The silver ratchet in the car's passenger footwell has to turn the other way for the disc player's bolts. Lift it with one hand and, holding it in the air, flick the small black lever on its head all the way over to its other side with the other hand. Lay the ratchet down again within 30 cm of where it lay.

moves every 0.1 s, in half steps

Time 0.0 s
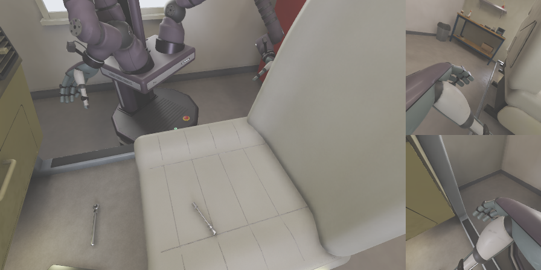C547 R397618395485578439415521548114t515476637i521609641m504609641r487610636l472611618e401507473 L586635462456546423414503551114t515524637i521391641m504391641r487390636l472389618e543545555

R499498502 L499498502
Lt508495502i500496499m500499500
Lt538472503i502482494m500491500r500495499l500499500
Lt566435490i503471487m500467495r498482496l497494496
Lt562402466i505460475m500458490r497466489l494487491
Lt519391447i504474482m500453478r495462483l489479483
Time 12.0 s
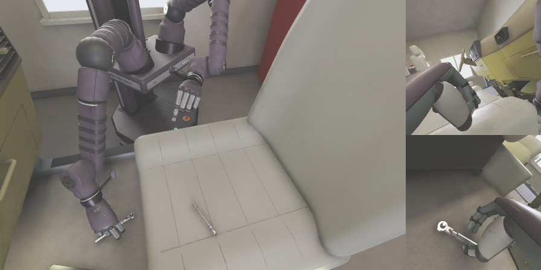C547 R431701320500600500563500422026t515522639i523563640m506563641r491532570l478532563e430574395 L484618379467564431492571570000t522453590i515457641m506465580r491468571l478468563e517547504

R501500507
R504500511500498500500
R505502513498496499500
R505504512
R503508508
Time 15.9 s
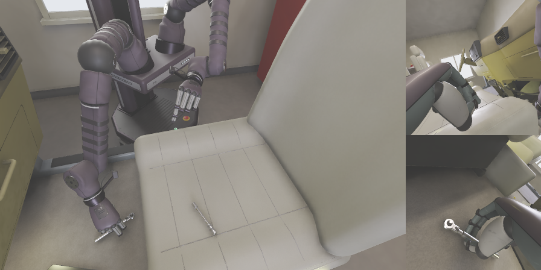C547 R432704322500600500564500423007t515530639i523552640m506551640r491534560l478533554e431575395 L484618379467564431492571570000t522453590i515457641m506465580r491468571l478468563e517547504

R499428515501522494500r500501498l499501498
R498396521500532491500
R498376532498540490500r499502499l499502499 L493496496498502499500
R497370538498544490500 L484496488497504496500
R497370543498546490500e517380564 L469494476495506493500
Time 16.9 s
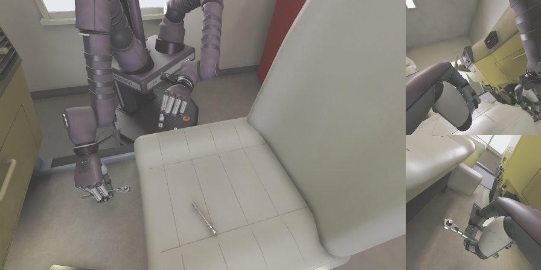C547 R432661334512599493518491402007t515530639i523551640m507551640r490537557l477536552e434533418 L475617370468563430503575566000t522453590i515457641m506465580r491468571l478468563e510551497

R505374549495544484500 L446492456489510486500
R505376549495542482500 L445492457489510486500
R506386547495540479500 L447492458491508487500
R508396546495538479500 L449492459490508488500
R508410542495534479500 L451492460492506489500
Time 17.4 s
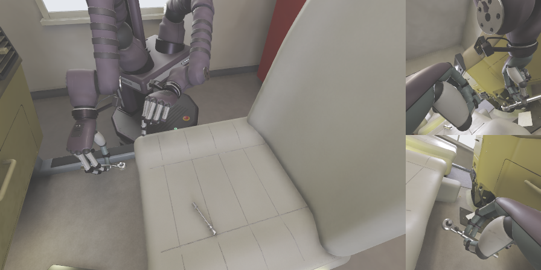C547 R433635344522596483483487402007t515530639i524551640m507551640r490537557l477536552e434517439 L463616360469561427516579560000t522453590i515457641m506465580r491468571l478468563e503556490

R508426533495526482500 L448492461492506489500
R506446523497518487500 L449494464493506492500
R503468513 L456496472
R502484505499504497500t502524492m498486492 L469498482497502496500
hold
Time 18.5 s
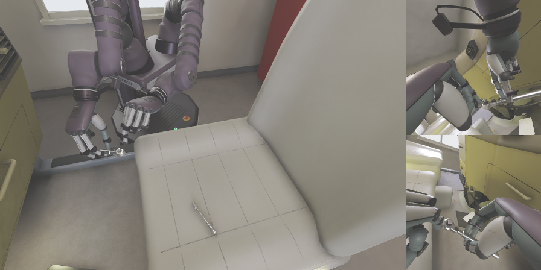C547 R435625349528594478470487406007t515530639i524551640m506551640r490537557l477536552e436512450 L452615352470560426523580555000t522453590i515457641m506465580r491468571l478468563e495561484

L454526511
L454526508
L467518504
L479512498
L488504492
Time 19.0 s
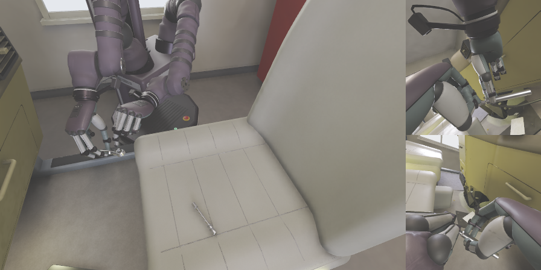C547 R435625349528594478470487406007t515530639i524551640m506551640r490537557l477536552e436512450 L444620353468561428522579557000t522453590i515457641m506465580r491468571l478468563e492564482

L493500492
L495498491
L495496491
L495496491
L495496491
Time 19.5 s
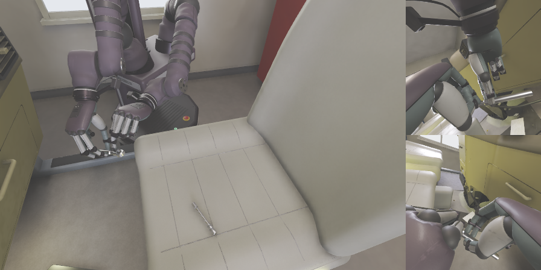C547 R435625349528594478470487406007t516530639i524552640m506551640r490537557l477536552e436512450 L443621351468561428522579557000t522453590i516458641m506465580r491468571l478468563e490566481

L495498491
L497496492
L496498494
Li500497501
L498498499
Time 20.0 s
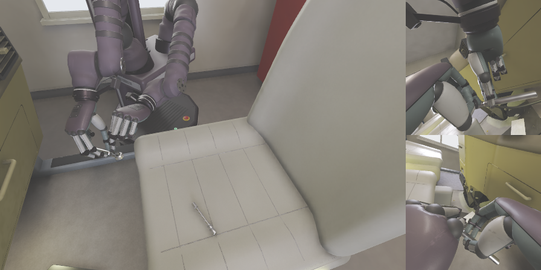C547 R435625348528594478470487406006t517530639i524553641m506550640r490537557l477536552e436512449 L443621349468561428522579557000t522453590i516460640m506465580r491468571l478468563e489567480

Rt499523492i497488494 Li499496501
Li499495502
hold
Li499494502
L496496498
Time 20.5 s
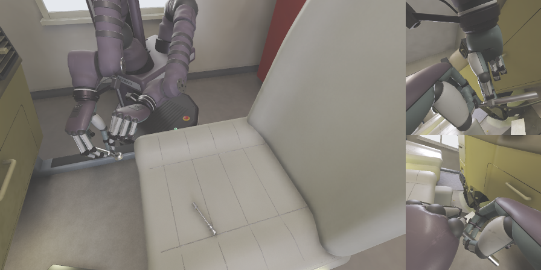C547 R435625348528594478470487406006t517530639i524553641m506550640r490537557l477536552e436512450 L443621349468561428522579557000t522453590i516459640m506465580r491468571l478468563e489567480

L497496496498502499500i499494502
Rt498522493
hold
L497496501
hold
Rt496522493i497486494m499488493
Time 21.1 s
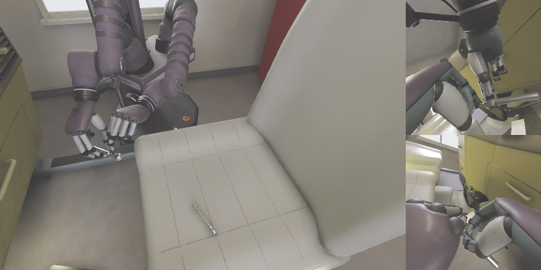C547 R435624348528594478469487406006t518530639i524554641m506550640r490537557l477536552e436512450 L442621348468561428523579557000t522453590i516459639m506465580r491468571l478468563e489568480

Li498494503
L498496499
L497494496500498500500
Li498493503
hold
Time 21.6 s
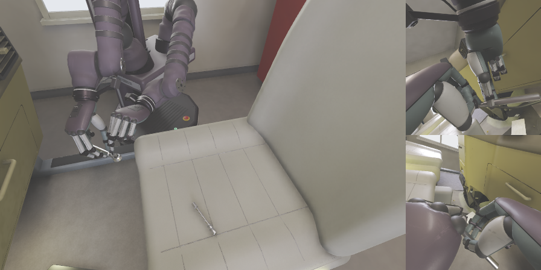C547 R435624348528593478469487406006t518531640i523554641m505550640r490537557l477536552e436512450 L442621348468561428523579557000t522453590i516459640m506465580r491468571l478468563e488568480

Rt495521492 Li498492504
hold
Li498491504
hold
Rt494521493 L498496499
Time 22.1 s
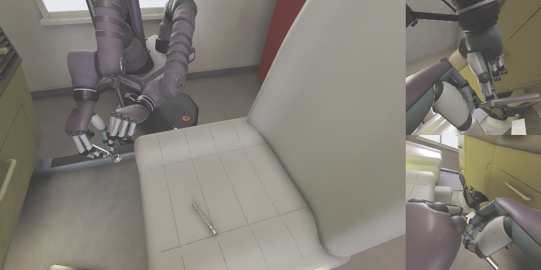C547 R435624348528593478469487406006t518531639i523555641m505550640r490537557l477536552e437512449 L442620348468561428522579557000t522453590i516459641m506465580r491468571l478468563e488568480

L497496496499502502500i498491503
L496496496i498490503
hold
Rt493520493i498484493 L496496498
Li498489504
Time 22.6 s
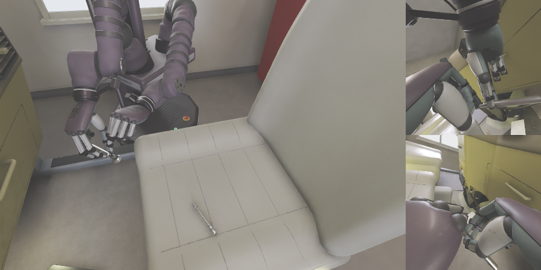C547 R435624348528593478469486406005t517532639i524555641m505550640r490537557l477536552e437512449 L442620347467561428522579557000t522453590i516458640m506465580r491468571l478468563e488568480

hold
hold
Rt505517494i498495498m500492497 L498494504i500502499
L502490510498498499500i501504499
Rt502498503i501502504m501500503r501495513l501496511 L505486516i501505498
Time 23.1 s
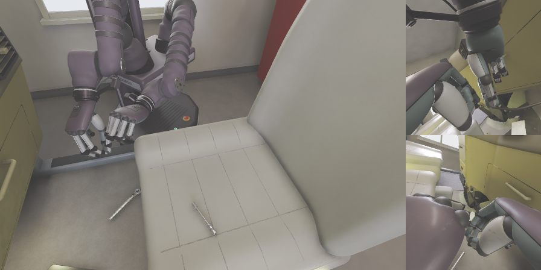C547 R435624349528594478470487406000t514540637i522545638m505546638r490537558l477536552e436512450 L442619348468561427522579557000t522453590i515453643m506465580r491468571l478468563e488568480

Rt502499502 L507490517i501505498
Ri501500502 L504494511
Rt502509497i499497498m500496498r500500501l500500501
Rt501508498i499497498r500500496l500500497
R499502502500498500500t501504499i500499499m500498499 L509494509
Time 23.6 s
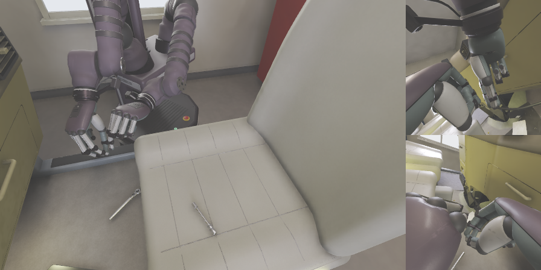C547 R435625349528594478470487406000t515539639i523546640m506546640r491532568l478532561e436512450 L443619349468561427522580556000t522453590i516457641m506465580r491468571l478468563e489566481

R499516502500490504500r500500496l500500497 L541484529498504499500
R500534500498480508500t501502499i500500499 L576474549496508500500
R500556500498470513500t500497500i500504500m500504500r500501500l500501500 L601468563496512500500
R498570499497462514500t500488500i502511500m500512500r500500504l500500503e460524431 L601468566497512501500
R496580498497458514500t500484500i500512500m500516500r500500505l500500504e468534424 L584472557497512501500
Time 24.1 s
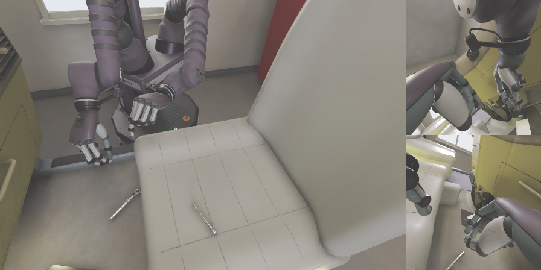C547 R435633348525595481485485402001t515535639i524551640m506550640r491532566l478532559e431515442 L456614357465559427525581553000t522453590i516457641m506465580r491468571l478468563e499558487

R496586500498456513500i500512500m500512500r500500504e483542420 L564478543
R497590501498454513500t500493500r500500502l500500502 L538488527
R497594501500452513500
R499598502500452513500 L505496507500502500500
R497600501502452514500
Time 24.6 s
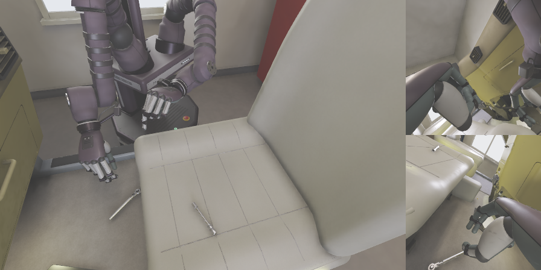C547 R434654348519598489522485404026t515521639i524563640m506562640r491532570l478532563e430524426 L465612363462558428526581552000t522453590i516457641m506465580r491468571l478468563e504555491

R497602501503452513500
R497602501503452513500 L499498502
R497602501503452513500e525590427
R499602502500454513500e524592434
R502600501500454513500e523594440
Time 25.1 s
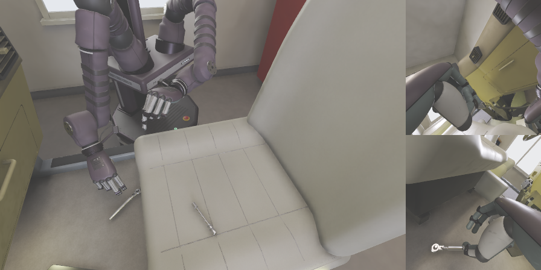C547 R433675348511599496554490417026t515521639i524563640m506562640r491532570l478532563e434541411 L465612363462558428527581552000t522453590i516457641m506465580r491468571l478468563e504555491

R503602499502454514500e518596444
R504602497502454514500
R504604496501454516500
R505592498500462513500
R505574498500472509500
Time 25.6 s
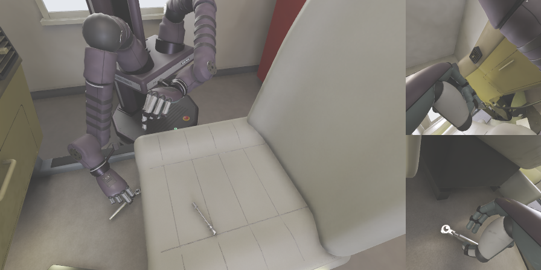C547 R434696347501600500578499437026t515521639i524563640m506562640r491532570l478532563e438561400 L465612363462558428527581552000t522453590i516457641m506465580r491468571l478468563e504555491

R504544500500484504500
hold
hold
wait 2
R501500498
R504502496500498500500
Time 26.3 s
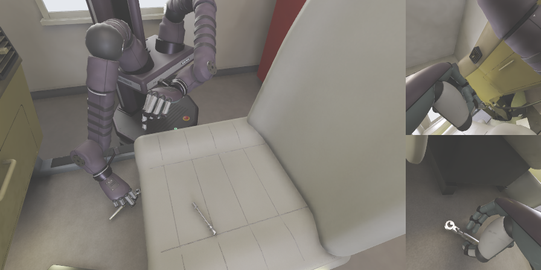C547 R434701347500600500581500441026t515521639i524563640m506562640r491532570l478532563e438566399 L465612363462558428527581552000t522453590i516457641m506465580r491468571l478468563e504555491

R505506494
R504508497
R503510499
R500512500
R500512500
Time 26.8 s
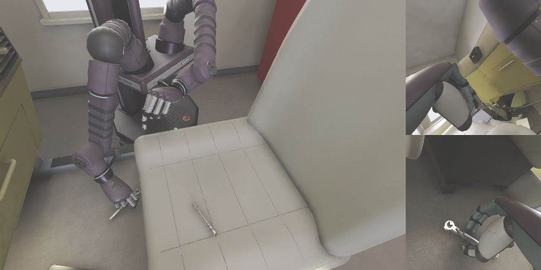C547 R435703346500600500582500442026t515521639i524563640m506562640r491532570l478532563e438568398 L465612363462558428527581552000t522453590i516457641m506465580r491468571l478468563e504555491

R499512502
R501512503
R501498503
hold
hold
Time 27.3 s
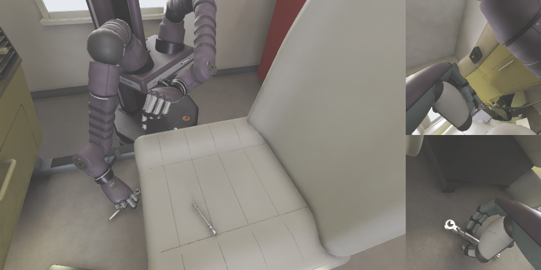C547 R435704346500600500582500442026t515521639i524563640m506562640r491532570l478532563e438569398 L464612363461558428527581552000t522453590i516457641m506465580r491468571l478468563e504555490

hold
R499498502
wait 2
R499502502
Rt500505500i500496500m500495500
R499504502
Ri500496500m500495500
Rt500505500i500496500m500495500
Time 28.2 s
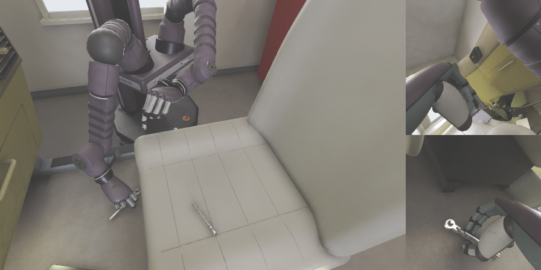C547 R435704346500600500582500442020t515523640i524559640m506558640r491532570l478532563e438569398 L464612363461558428527581552000t522453590i516457641m506465580r491468571l478468563e504555491

Ri500496500m500495500
Rt500501500i500496500m500495500
Rt499500500i500496501m500495500
Ri500496501m500495500
Rt500501500i500495500m500495500
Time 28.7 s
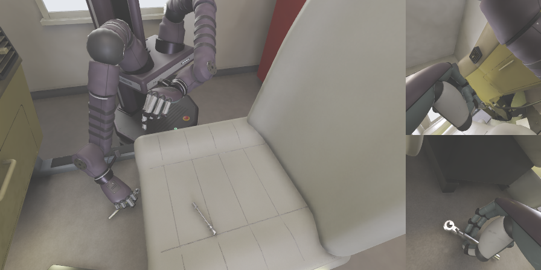C547 R435704346500600500582500442015t515522640i524553641m506550641r491532570l478532563e438569398 L464612363462558428527581552000t522453590i516457641m506465580r491468571l478468563e504555490

Ri500494500m500495500
Ri500494500
Rt500510498i499497499m500497498r500500499l500500499
Rt501520495i498495497m499493495r500501497l500500497
Rt502529491i497492495m499490493r500500496
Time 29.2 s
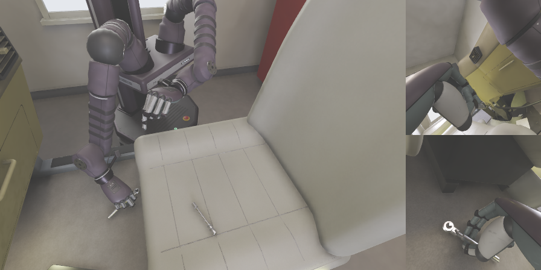C547 R435704346500600500582500442009t515523639i524547640m506547640r491532569l478532562e438569398 L465612363462558428527581552000t522453590i516457641m506465580r491468571l478468563e504555491

R501504503i497491495m499489493r500500496l500500497
Rt502527492i497490495m500488493r500501496l500501497
Rr500501496l500501497
Rm499488494r500501497l500501497
Rr500501497l500501497
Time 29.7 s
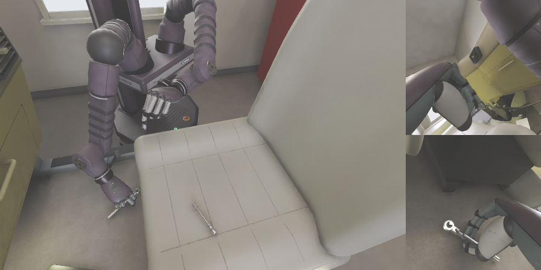C547 R435704346500600500582500442007t515525639i523547640m508546640r491533562l478533557e438569398 L464612363461558428527581552000t522453590i516457641m506465580r491468571l478468563e504555491

hold
R501502503r500501497l500501497
R501486503498504499500
R500462504498510499500r500501498l499501498
R496426509496520498500
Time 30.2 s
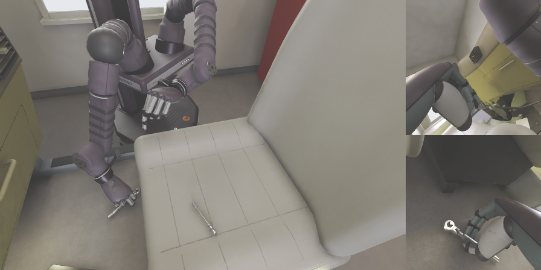C547 R435703346500600500581500441007t515525639i523548640m507547640r491535559l478534553e438568398 L465612363462558428527581552000t522453590i516457641m506465580r491468571l478468563e504555491

R488392510495530497500m498487492r499502499l499501499
R484372514493538496500e499386553
R484366514492542498500
R486366515489544499500
R488366514489544499500
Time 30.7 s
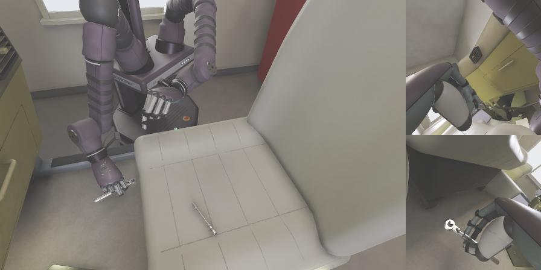C547 R432678348501600494563495422006t515525639i523548640m504546640r490537558l477535552e438545409 L465612363461558428527581552000t522453590i516457641m506465580r491468571l478468563e504555491

R490368515489544499500m501488494
R493368514488544496500
R496368513488542496500e492408598 L495500502499500502500
R498370513487542494500e493416601 L486500502500500504500
R500376509489538495500e492428598 L475502501501500507500
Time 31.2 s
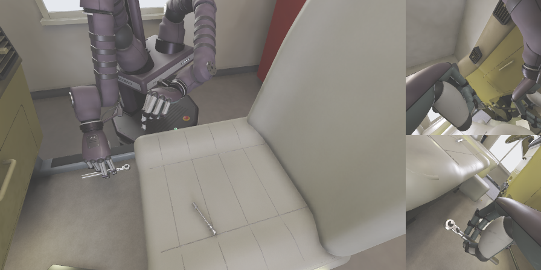C547 R431654350500599486539487409006t515525639i523548640m504546640r490537558l477535552e435523429 L464612363461558428526581552000t522453590i516457641m506465580r491468571l478468563e504555490

R503386508490536493500e485440593 L469504500500500509500
R503392508491532491500e492450588 L464506500502502510500
R504392506491530487500t501526492e500458587 L462506499501502512500
R504390506490528484500e514466589 L461504498501502512500
R504398504490526484500e514474580 L460504496501500512500
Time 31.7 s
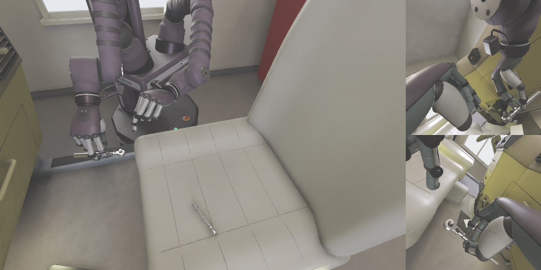C547 R431632351503598479514479403006t515525639i523548640m504546640r490537558l477535552e434512448 L457613362456556430521582553000t522453590i516457641m506465580r491468571l478468563e502558488

R502414505492520485500e509480567 L458502490499500511500
R503440504495514488500e503486544 L461500488
R500466504e500494522 L469498487500500504500
Re501498507 L480496490
R499494502t500526492m502488493
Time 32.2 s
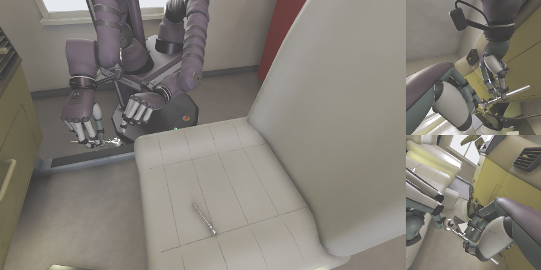C547 R432618352509596474500474403006t515525639i523548640m504546640r490537558l477535552e435510457 L449614360453554430516583553000t522453590i516457641m506465580r491468571l478468563e499561486

hold
hold
hold
L480500508505500498500
L461504512509498495500
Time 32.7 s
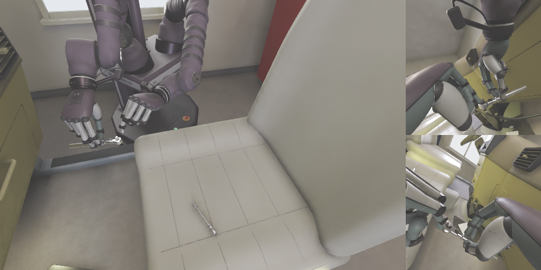C547 R432618351509596474500474403006t515525639i523547640m509547641r490537558l477535552e435510457 L449614360453554430516583553000t522453590i516457641m506465580r491468571l478468563e499561486

L451508509
L457510501
Ri498491496m496487492 L472510493
L483506489
L492502489
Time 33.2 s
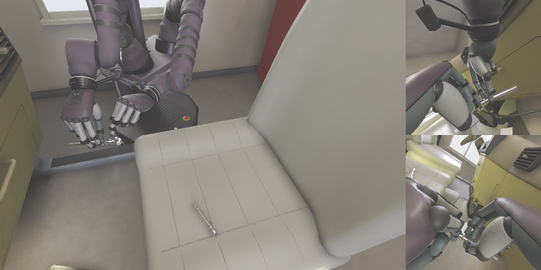C547 R432618351509596474500474403006t514526639i523547640m505547640r490537558l477535552e435510457 L441616359455557432517581556000t522453590i516457641m506465580r491468571l478468563e495561484

L494498490
L496496489
L498496490
L498496490
L498494490
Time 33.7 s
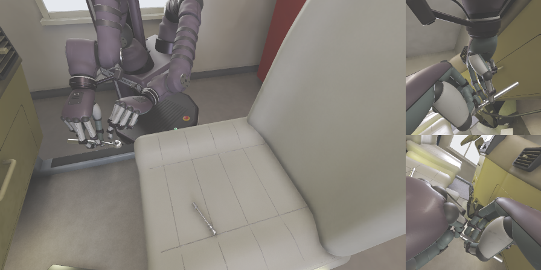C547 R432618351509596474500474403006t513526639i523547640m504547640r490537558l477535552e435510457 L440616357455557432517581556000t522453590i516457641m506465580r491468571l478468563e494562483

L497496492
L498496495
hold
L500498500
hold
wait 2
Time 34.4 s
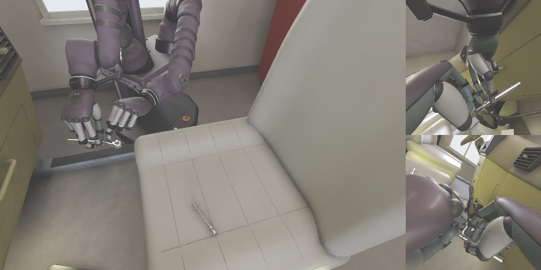C547 R432618351509596474501474403006t513526639i523547640m504547640r490537558l477535552e435510457 L440616355455557432518581556000t522453590i516457641m506465580r491468571l478468563e493563483

R498516504502494501500 L522486504
R496540507503486504500 L547478508
R490568515505474507500 L573470509
R489584523506466510500 L581472511
R485588531508462511500t503525492m501486492e423518435 L586472511
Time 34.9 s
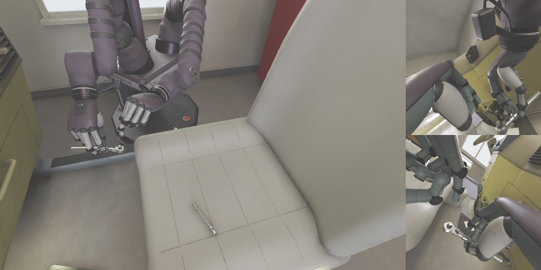C547 R431630354508597479515478404006t513526639i523547640m504547640r490537558l477535552e427511450 L451612356455557432517581556000t522453590i516457641m506465580r491468571l478468563e497560485

R484584537508460511500e445522440 L586474511
R486576542506458510500e464522447 L575478510
R486572547508458506500 L556482508
R488568547511456505500 L533488505
R487564549512458504500
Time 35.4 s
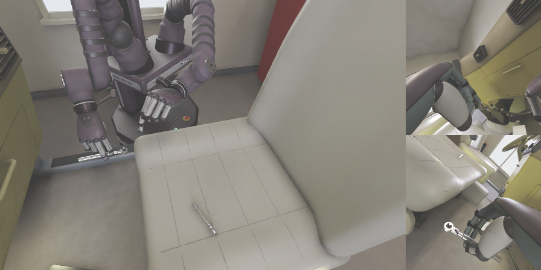C547 R428646362507599487545485412006t514526639i524547640m506547641r490537558l477535552e419515438 L464608357455557432517581556000t522453590i516457641m506465580r491468571l478468563e501558488

R489562550513458502500
R490560548513458500500
R491560549514458498500
R492560547517458497500
R494560548518458495500
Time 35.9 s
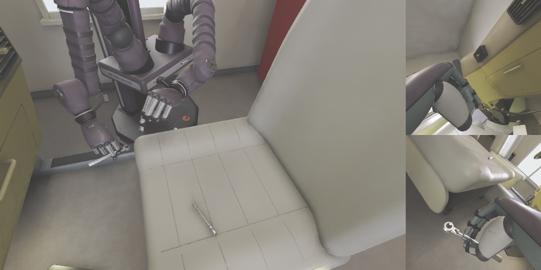C547 R426659372509600499569493428006t514526639i524547640m506547641r490537558l477535552e421522427 L464608357455557432517581556000t522453590i516457641m506465580r491468571l478468563e502558488

R495558547518458495500
R498558546519460494500
R498560544519460494500
R499562542520462492500
R500564540520462492500
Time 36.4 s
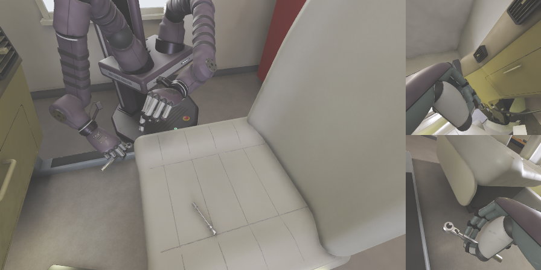C547 R426671381511599514585498448006t514526639i524547640m506547641r490537558l477535552e424534415 L464608357455557432517581556000t522453590i516457641m506465580r491468571l478468563e502558488

R504564538520462492500
R506568537520462492500
R508574533521462493500
R509578531521462493500e524600447
R506572523516470495500e524594456
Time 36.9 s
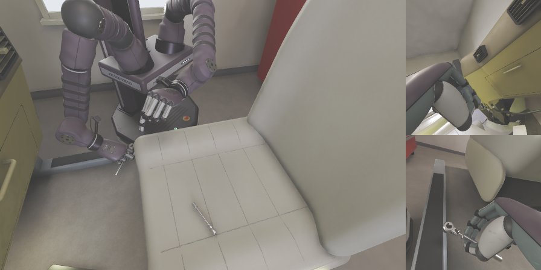C547 R427687390509594533597499475006t514526639i524547640m506547641r490537558l477535552e427552403 L464608357455557432517581556000t522453590i516457641m506465580r491468571l478468563e502558488

R505560516512478495500e519578467
R503536508506488496500e510550480
R503516504503494499500e503526490
hold
hold
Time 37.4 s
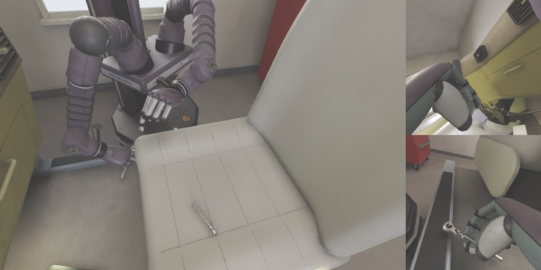C547 R428694391508592537598498483006t514526639i524547640m506547641r490537558l477535552e430562398 L464608357455557432517581556000t522453590i516457641m506465580r491468571l478468563e502558488

hold
R499506502
R498516504
R498520504
R498516504t502519495i498493497m500489494
R499508502t501507499i499498499m500496498
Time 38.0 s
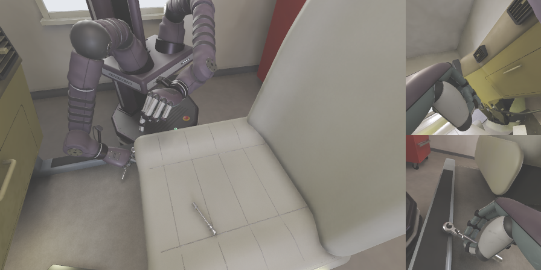C547 R428696392508592537598498483006t514526639i524547640m506547641r490537558l477535552e430564397 L464608357455557432517581556000t522453590i516457641m506465580r491468571l478468563e502558488

Rt500499500i500501500m500501500
Rt500497500i500504500m500503500
Rt500495500i500505500m499505500
Rt500492500i501513500m499515500r501498505l501498505
Rt500495500i500511501m500513500r501496508
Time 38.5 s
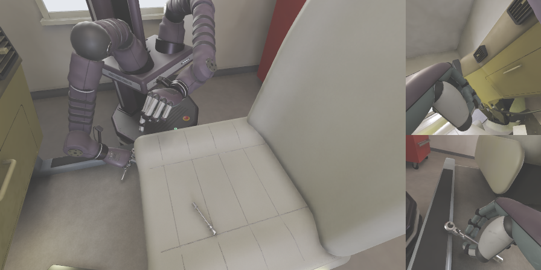C547 R428697392508593537598498483014t514522639i523551640m506551641r490537558l477535552e430565397 L464608357455557432517581556000t522453590i516457641m506465580r491468571l478468563e502558488

Rt500501500m501508500r501496508l500498505
Rt501504500r500498506l500499506
R499498502r500499504l500499505
R496498503r500500503
R495498502t500501500r500500502l500499502
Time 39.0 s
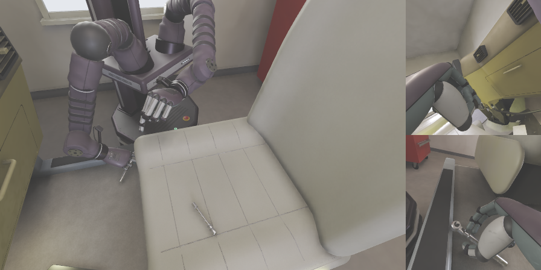C547 R428697392508593537598498483025t515522639i523561641m507562641r491532568l478532561e429565397 L464608357455557432517581556000t522453590i516457641m506465580r491468571l478468563e502558488

R494498504
R497498505497500505500
R503498508495498511500
R507500512493498519500
R508500515490498524500
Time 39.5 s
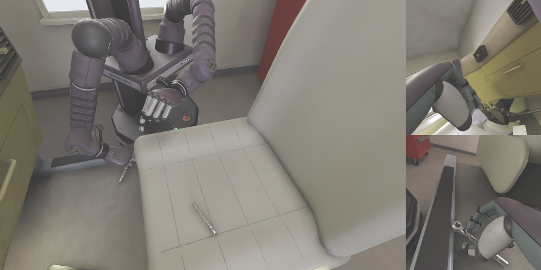C547 R427697392504594535599503483024t515522639i523561641m507562641r491532570l478531563e431563398 L464608357455557432517581556000t522453590i516457641m506465580r491468571l478468563e502558488

R507500517490498524500
R505500513492498521500
hold
R500498504
hold
